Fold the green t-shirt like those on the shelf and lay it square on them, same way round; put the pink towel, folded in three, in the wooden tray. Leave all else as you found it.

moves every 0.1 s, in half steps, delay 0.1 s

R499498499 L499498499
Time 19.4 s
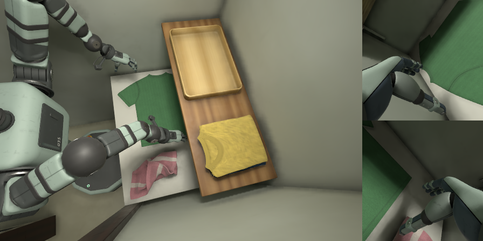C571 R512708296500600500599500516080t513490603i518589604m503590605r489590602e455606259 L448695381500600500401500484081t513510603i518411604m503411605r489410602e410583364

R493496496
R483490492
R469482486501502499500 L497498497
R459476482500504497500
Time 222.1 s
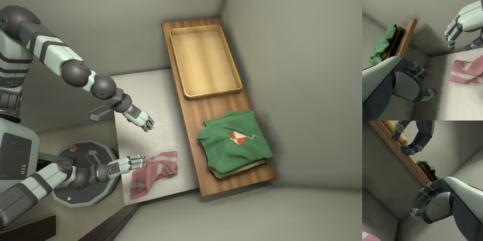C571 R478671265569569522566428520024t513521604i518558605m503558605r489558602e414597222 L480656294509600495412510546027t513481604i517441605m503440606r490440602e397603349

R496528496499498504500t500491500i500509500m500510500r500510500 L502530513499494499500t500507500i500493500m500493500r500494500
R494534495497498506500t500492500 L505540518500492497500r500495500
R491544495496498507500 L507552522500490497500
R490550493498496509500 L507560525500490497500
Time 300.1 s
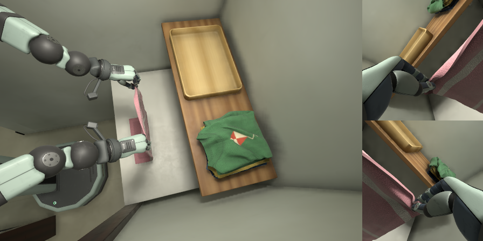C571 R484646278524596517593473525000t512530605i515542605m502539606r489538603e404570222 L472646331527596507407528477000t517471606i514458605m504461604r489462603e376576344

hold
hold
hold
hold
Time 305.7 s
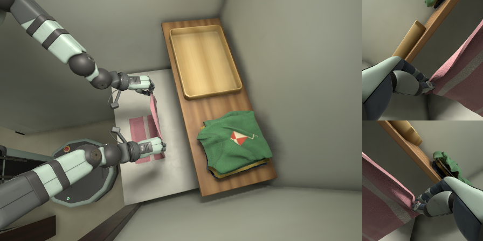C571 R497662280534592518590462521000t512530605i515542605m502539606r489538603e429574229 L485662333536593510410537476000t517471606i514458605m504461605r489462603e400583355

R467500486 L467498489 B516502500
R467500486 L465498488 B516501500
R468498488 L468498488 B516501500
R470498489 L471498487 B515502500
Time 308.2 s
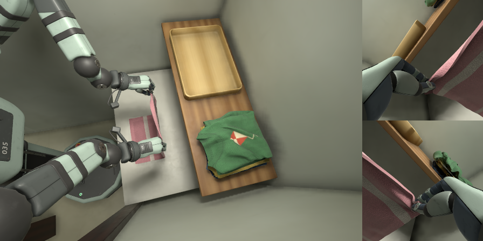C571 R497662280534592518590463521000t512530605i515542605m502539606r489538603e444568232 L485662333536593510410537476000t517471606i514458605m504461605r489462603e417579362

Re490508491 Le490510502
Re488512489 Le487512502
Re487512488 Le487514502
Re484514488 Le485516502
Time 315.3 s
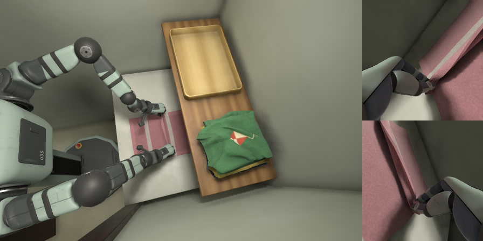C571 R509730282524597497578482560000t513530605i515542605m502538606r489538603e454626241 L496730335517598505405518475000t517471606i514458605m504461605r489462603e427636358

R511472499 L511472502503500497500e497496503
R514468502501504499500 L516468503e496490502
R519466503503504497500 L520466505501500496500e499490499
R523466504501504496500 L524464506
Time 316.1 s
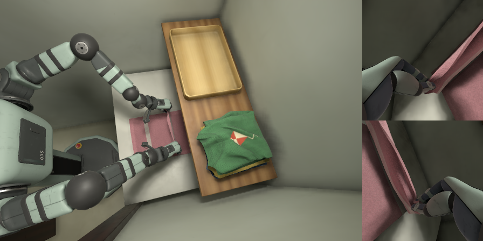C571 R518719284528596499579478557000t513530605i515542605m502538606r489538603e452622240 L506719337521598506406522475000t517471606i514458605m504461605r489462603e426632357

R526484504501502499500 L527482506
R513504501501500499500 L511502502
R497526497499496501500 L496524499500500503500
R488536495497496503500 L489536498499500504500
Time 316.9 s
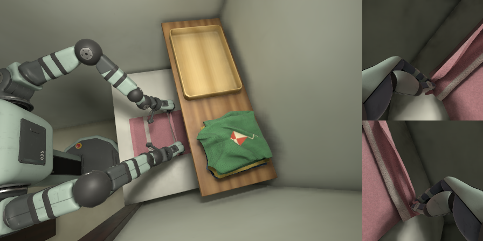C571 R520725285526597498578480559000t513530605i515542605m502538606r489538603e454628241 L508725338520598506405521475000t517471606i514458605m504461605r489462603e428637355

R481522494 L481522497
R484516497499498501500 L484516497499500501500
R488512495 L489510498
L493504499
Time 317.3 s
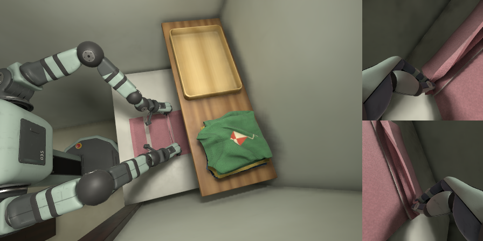C571 R516731284524597497578482560000t513530605i515542605m502538606r489538603e455630242 L504731337517598505405518475000t517471606i514458605m504461604r489462603e429639356

R497500497 L496502499501500501500
hold
hold
R494496497 L494496500
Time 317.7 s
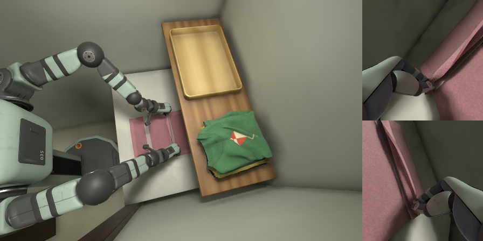C571 R515732284524597497578482561000t513530605i515542605m502538606r489538603e455631242 L504732337517598505405517475000t517471606i514458605m504461605r489462603e429639356

R490496496 L490494499
R486494495499500499500 L484494497
R478494494 L478494494499500499500
R473496494 L473496494
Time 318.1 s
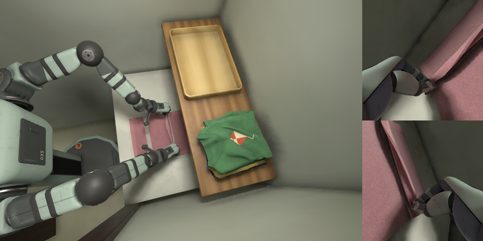C571 R513731283525597497577482561000t513530605i515542605m502538606r489538603e454628242 L501731336517598505405517475000t517471606i514458605m504461604r489462603e428638357

R470500492499500501500e501496493 L468498493
R473506492 L471502493
R477508493 L478506494
R483506495 L484508497
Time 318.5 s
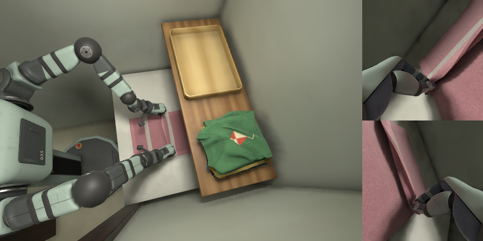C571 R508731282524597496578483561000t513530605i515542605m502538606r489538603e454627241 L496731335517598504405518475000t517471606i514458605m504461604r489462603e427637358

R487504496 L486506498
R494502497
hold
hold
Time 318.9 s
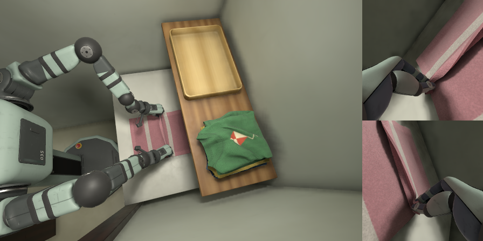C571 R506732282524597496578483561000t513530605i515542605m502538606r489538603e454627241 L494732334517598504405518475000t517471606i514458605m504461604r489462603e427637359

R497500497
Rt501514495i502494498m501501499r500506501 L496498499t497485494i503506498m500497500r499494500
R494498497t500498498i502510501m501513500r499514501 Lt496501498i502495500m499487501r499485501
R494498497t500487499i502518500m499523501r500521500 L493498499t495511499i503481501m500479501r499476501
R493498499t499485499i501519499m501518500r499521500 L491498498t495513499i501481499r500485500
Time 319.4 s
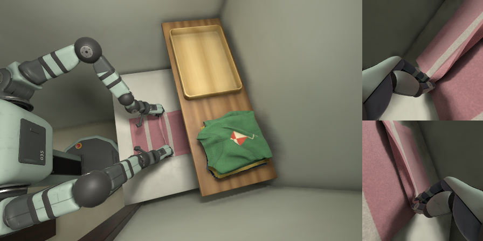C571 R505733281524597496578483561007t513529604i517549606m503549606r489550603e454627241 L493732334517598505405518475009t515472605i517453606m503450605r488449603e427637359

R491498498t499486500i501515499m501514499r501512499 L493498496t497513499i501483498m500488500r502493499e499506504
R491498498t499494500i500507500 L493498496t499506500i501493499r501495499
R493498499i500501500r501501499 L491500498t500502500
Rm500501500
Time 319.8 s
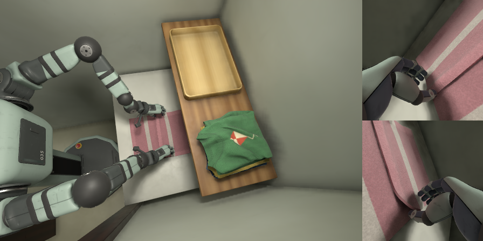C571 R504733281524597496578483561034t512516604i518563605m503562605r489562602e454627241 L492733334517598504405518475034t512484604i518437605m503438605r489440603e427638360

R496498499
Li500501500
hold
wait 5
R496492499500502500500 L496490496
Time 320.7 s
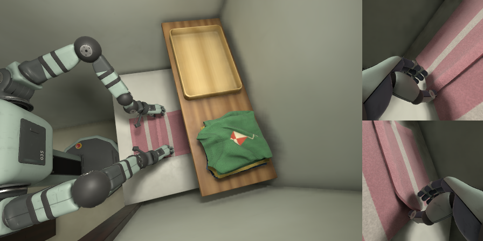C571 R503733281524597496578483561033t512516604i518562605m503562605r489563602e454627241 L492733334517598504405518475033t512484604i518438605m503438605r489437602e426638360

R491482498501504501500 L493482496499500501500
R487472496501504501500 L486472495
R478466494503506503500 L478464494500500503500
R470464492504510504500 L467464492
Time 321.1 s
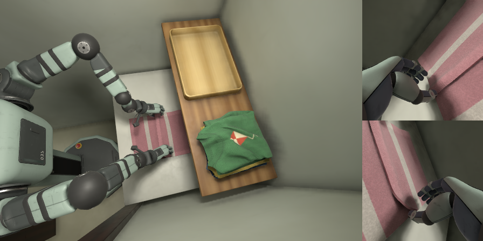C571 R502728281523597496579483558033t512516604i518562605m503562605r489563602e453623240 L490728333516599504405517475033t512484604i518438605m503438605r489437602e425635360

R458466490505512507500 L457466488500500503500
R450474487503514508500 L450474487499500504500
R445484486503516508500 L445484486499500504500
R445490486505518507500 L443490486500502506500
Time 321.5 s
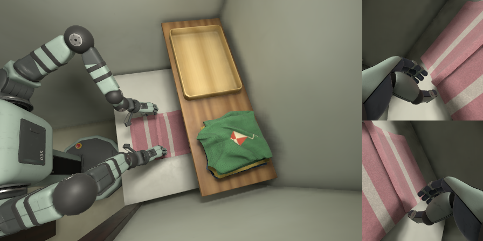C571 R491722278517599498586486549033t512516604i518562605m503562605r489563602e449614239 L478722331513599503404514475033t512484604i518438605m503438605r489437602e422628362

R445492486505516507500 L443492486499502507500e492494509
R443498486505516507500 L443498486e496496504
R442504483505516507500 L443504486499502504500e499498501
R445514483505516507500 L445512486499502504500
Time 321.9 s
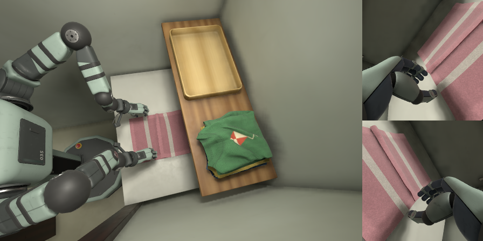C571 R478722275512599500592489537033t512516604i518562605m503562605r489563602e446612241 L466722328509600502403510476033t512484604i518438605m503438605r489437602e421626363

R451522486503514505500 L450522487499502504500
R458528487503512505500 L458528490
R470526489502510504500 L467526492500500503500
R475520491500508503500 L476520494500500503500
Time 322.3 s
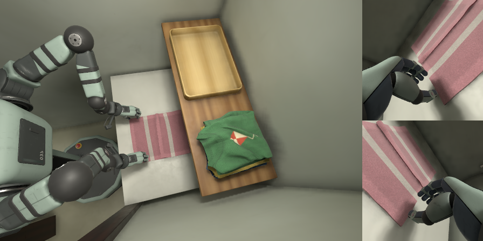C571 R469727273508600501596492528033t512516604i518562605m503562605r489563602e446616247 L457727326507600502403507477033t512484604i518438605m503438605r489437602e424629360

R481514494501506501500 L483514495
L490506496
R496502499 L494502497
R499500499
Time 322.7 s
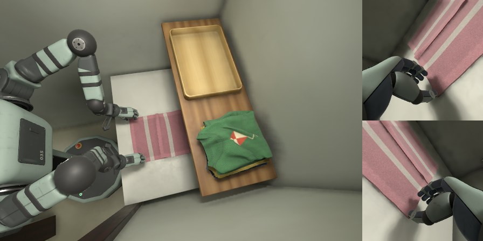C571 R467729272507600502596493525033t512516604i518562605m503562605r489563602e447618249 L455729326506600502403507477033t512484604i518438605m503438605r489437602e425630360

hold
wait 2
R499502499 L500500497
R497506497 L498504496
R497510497 L497510495
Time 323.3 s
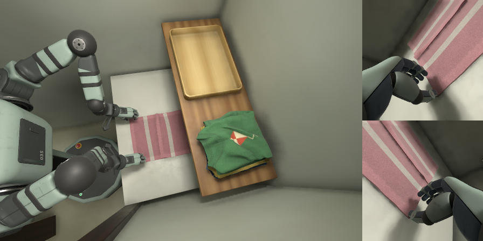C571 R467730272507600502596493525033t512516604i518562605m503562605r489563602e447618250 L455730325506600502403507477033t512484604i518438605m503438605r489437602e425631359

R496512499 L497512495
R494512497500502500500 L498512496
R496512496 L497512497499502499500
R496510496 L496510496
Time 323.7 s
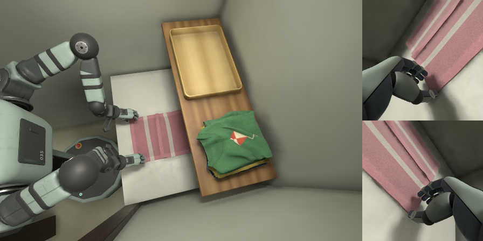C571 R466733272507600502597493525033t512516604i518562605m503562605r489563602e448621251 L455733325507600501403507477033t512484604i518438605m503438605r489437602e426634359

R497508497 L497506497
hold
hold
hold
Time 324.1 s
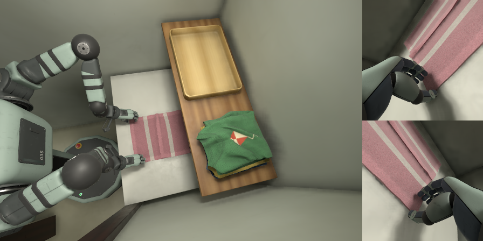C571 R466734271507600502597493524033t512516604i518562605m503562605r489563602e448622252 L455734324507600501403507478033t512484604i518438605m503438605r489437602e426635359

L497500497
R497502500 L499502499
L499502499
R499504499 L499502499
L500504497
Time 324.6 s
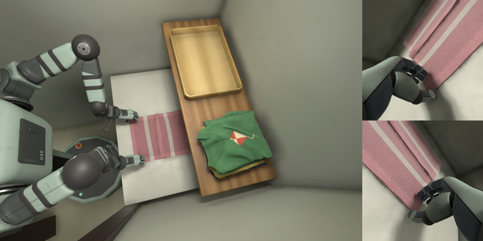C571 R466735272507600502597493525033t512516604i518562605m503562605r489563602e448623252 L455734325507600501403507478033t512484604i518438605m503438605r489437602e426635359

R499502499 L500504497
R499502499 L497504497
R499504499
R497504500 L499502499
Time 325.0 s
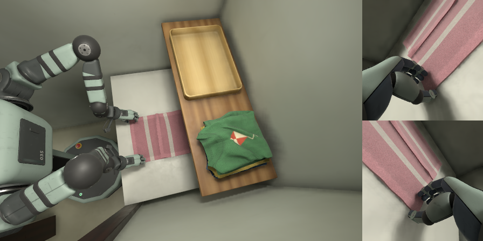C571 R466735271507600502597493524033t512516604i518562605m503562605r489563602e448624252 L455736324507600501403507478033t512484604i518438605m503438605r489437602e426636359

R497502500 L499502499
R499502499 L499504499
R499502499 L499504499
R499502499
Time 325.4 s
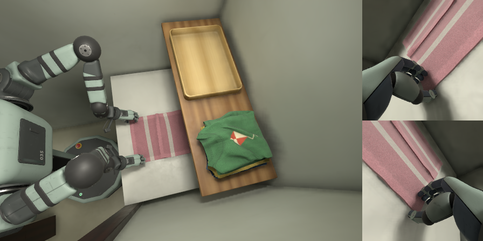C571 R466736271507600502597493525033t512516604i518562605m503562605r489563602e449625252 L455737324507600501403507478033t512484604i518438605m503438605r489437602e427637359

L499502499
hold
hold
R500500500t500503500i500497500m500497500r500497500 Lt500496500i500502500m500503500r500504500
Rt500505500i500495500m500496500r500495500 L501502499t500495500i500504500m500505500r500506500
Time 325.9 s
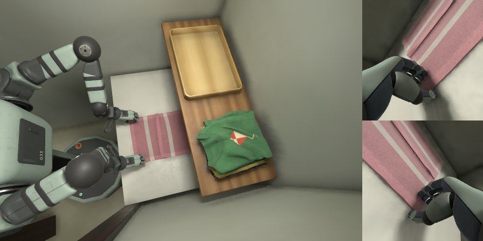C571 R466737272507600502597493525032t512517604i518561605m503562605r489562602e449625252 L455737324507600501403507478033t512484604i518439605m503438605r489438602e427637359

R503500500m500496500 L503502500
R503500500t500504500i500495500m500496500r500495500 L503502500t500495500i500504500m500505500r500506500
R503500500t500504500i500495500m500496500r500495500 L503502500t500495500i500504500m500505500r500506500
R503500500i500495500m500496500r500495500 L503502500t500495500m500505500r500506500
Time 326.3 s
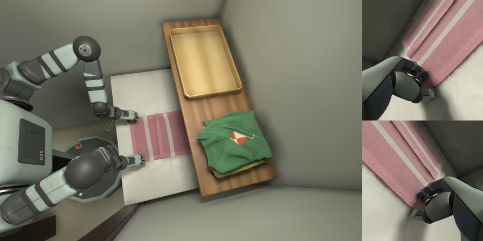C571 R467737272507600501597493525023t512521604i518557605m503558605r489557602e449625252 L456737325507600501403507478025t512480605i518443605m503443605r489444603e426637359

R503502500t500504500i500495500m500496500r500495500 L503502500t500495500i500504500m500505500r500506500
R503502500t500504500i500495500m500496500r500495500 L503502500t500495500i500504500m500505500r500506500
R503502500t500504500i500494500m500496500r500495500 L503502500t500495500m500505500r500506500
R503502500t500504500i500494500m500496500r500495500 Lt500494500i500504501m500505500r500506499
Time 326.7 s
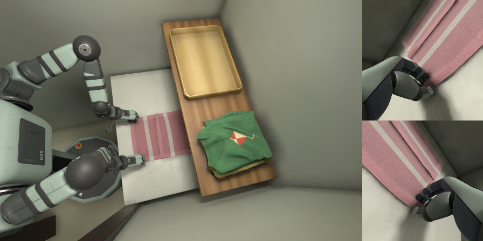C571 R468737272507600502597493524013t512526604i518551606m503552605r489550602e449625251 L457737325507600501403507478014t512475605i518448605m503449605r489453603e426637360

R503502500t500504500i500494499m500496500r500495500 L501504499t500494500i500504501m500505500r500506499
Rt500504500i500493499m500496500r500495500 L503504500t500494500i500504500m500505500r500506500
R500502500t500505500i500494499m500496500r500495500 Lt500494500i500506500m500505500r500505500
Rt500505500i500495500m500496501r500495500 Lt500494500i500506500m500505500r500504500
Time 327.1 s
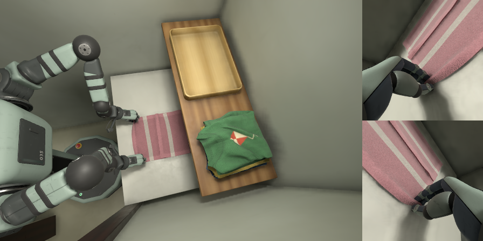C571 R469737272507600502597493524004t513529605i518545606m503547605r489544602e449625251 L458737325508600501403508478004t512470605i518453606m503454605r489459602e426637360

R499504499t500506500i500495499m500496501r500495500 L496502499t500492500m500505500
Rt500507499i500499499m500495500r500495500 Lt500494499i500504499m500506500
Rt500503499m500494500 Lt500492498m500503499
R496504499t500505498i500499499m500497499 Lt501483495i499510496m501505497
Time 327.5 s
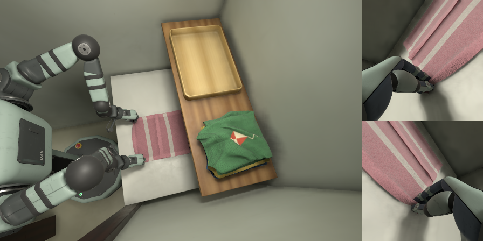C571 R470737272507600502597492524002t512529606i518544606m503545606r489539603e449625251 L458736325508600501403508478002t512470607i518454606m503457607r489462602e426636360

Rt501512496i499494498m500497498 Lt502476492i498514495m501507496
Rt502520493i499490497m500496497 L496504499501500501500t502472490i498516494m501508496
Rt503524491i499488496m500495497
Ri499488495
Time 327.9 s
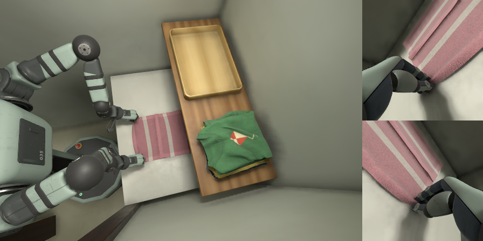C571 R470737272507600502597493524001t512530605i518543606m503544605r489538602e449625251 L458736325508600501403508478000t512468606i517455606m503457606r489462602e426636360

hold
hold
R499496501 L499498499
R501486501 L501490499
R506476503501502501500 L504478498
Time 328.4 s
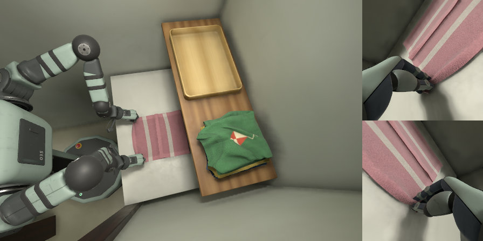C571 R470736272507600502597493524000t514532605i520544606m503544605r489538602e449623250 L458736325507600501403507478000t513468606i518455606m503457606r489462602e426635360

R510466504 L508468500
R514458505 L513460501
R522456506 L520456502500500503500
R526456507 L526456504
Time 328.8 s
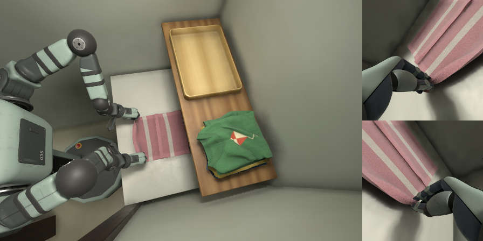C571 R473729273506600502597493524000t514532605i520544606m503543605r489538602e447618248 L461729326507600501403507478000t513468606i518455606m503457606r489462602e424631360

R532458507 L532458507500500500500
R534462507 L536462508
R537466506 L539466508
R540470509 L542470508
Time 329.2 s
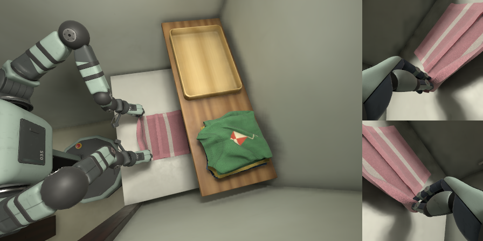C571 R480720275506600502597493524000t514532605i520544606m503543605r489538602e445611242 L468720327506600501403506478000t513468606i518455606m503457606r489462602e421624362

R543474509 L543472509
R546478509 L544478510e497502506
R547482510 L547482510
R549492511 L549492511
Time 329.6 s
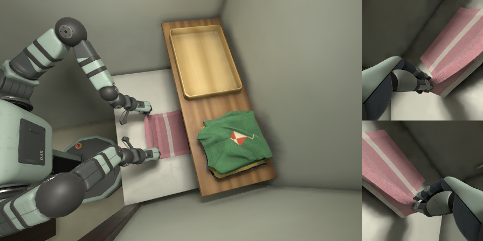C571 R492714278506600502597493524000t514532605i520544606m503543605r489538602e445609239 L479715330506600501403506478000t513468606i518455606m503457606r489462602e419622363

R549498511 L550498510
R549506511 L549506511
R547512510 L547512510
R546516509 L544516510
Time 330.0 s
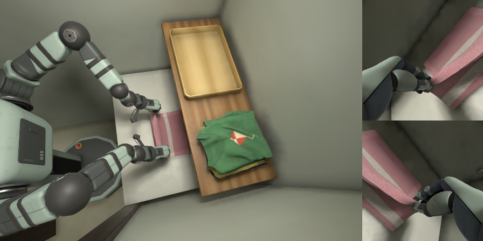C571 R503716280506600502597494523000t514532605i520544606m503543605r489538602e448614239 L491716332506600501403506478000t513468606i518455606m503457606r489462602e422625361

R544518510 L544520510
R542524510 L543524509
R537530509 L539528508
R536534508 L536534508
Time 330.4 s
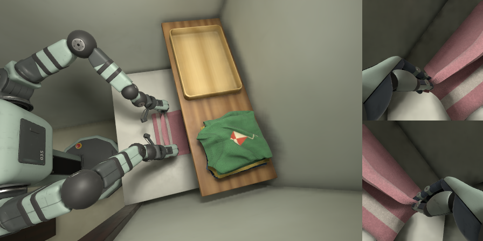C571 R512721283506600502597494524000t514532605i520544606m503543605r489538602e452622242 L500721335506600501403506478000t513468606i518455606m503457606r489462602e426631357

R533534505 L532536507
R527532506 L527534506
R520528505 L520528505
R513522504 L513520504
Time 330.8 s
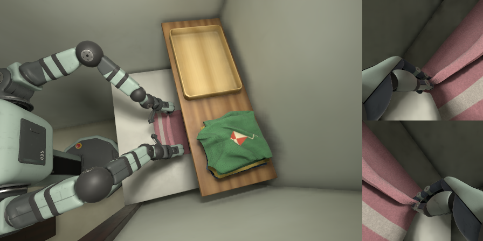C571 R518728284506600502597494523000t514532605i520544606m503543605r489538602e454629244 L507728336506600501403506478000t513468606i518455606m503457606r489462602e429637354

R509516502 L508514500
L503508500
hold
R499498499
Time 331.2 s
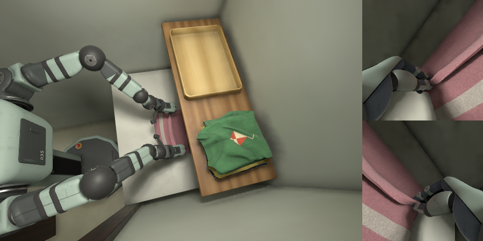C571 R520731284506600502597493523000t514532605i520544606m503543605r489538602e455634245 L508731336506600501403506478000t513468606i518455606m503457606r489462602e430641353

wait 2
L500498500
R501498499 L501498501
R503498500 L503498500
R504498501 L504498501501500499500
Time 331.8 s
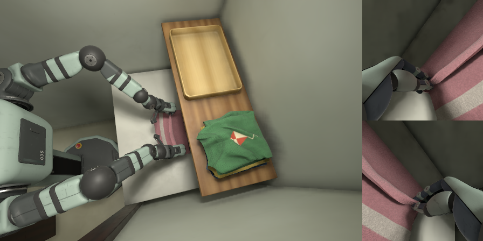C571 R521731284506600502597493523000t514532605i520544606m503543605r489538602e455634245 L509731337506600501403506478000t513468606i518455606m503457606r489462602e431641352

R507498501 L507498501
R507498501500498500500 L507496501
R507498501 L507496501
R506498500 L504498501
